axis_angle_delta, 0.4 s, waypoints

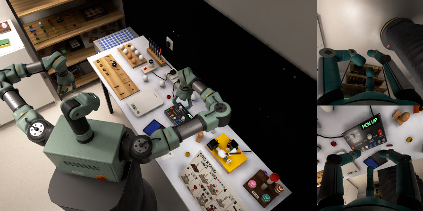R 479 -347 215, 0 0 -100, -99 17 0, 49, tips 0 -33 146, 28 17 146, -28 17 146. L 419 301 267, 0 0 -100, -1 -100 0, 10, tips 0 0 147, 16 -10 109, -16 -10 108. Base. Camera -369 -361 1362, 57 11 -81, 18 -98 0

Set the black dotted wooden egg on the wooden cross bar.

right position: 0.0 0.0 0.0; gripper: 4.9; index: 0.0 0.0 0.0; middle: 0.0 -0.1 0.0
left position: 0.0 0.0 0.0; gripper: 1.0; thumb: 0.0 0.0 0.0; index: 0.0 0.0 0.0; middle: 0.0 0.0 0.0
base: 9.5 9.0 0.1
